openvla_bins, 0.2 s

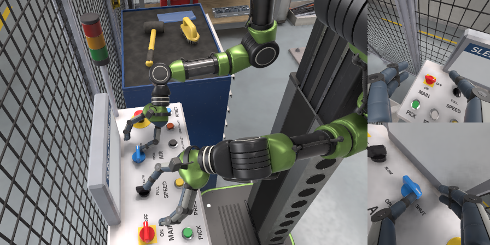R -162 63 944, -62 78 8, -78 -62 5, 43, tips 0 -33 145, 12 27 147, -12 28 147. L -58 178 638, -69 70 21, -48 -65 59, 81, tips 0 50 146, 12 -49 146, -12 -48 147. Camera 1734, -1 -67 -75

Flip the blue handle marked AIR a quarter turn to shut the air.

149 112 118 121 142 133 102 128 115 132 128 139 127 128 139 128 126 128 129 128 128 128 165 128 128 128 128 128 128 128 128 128
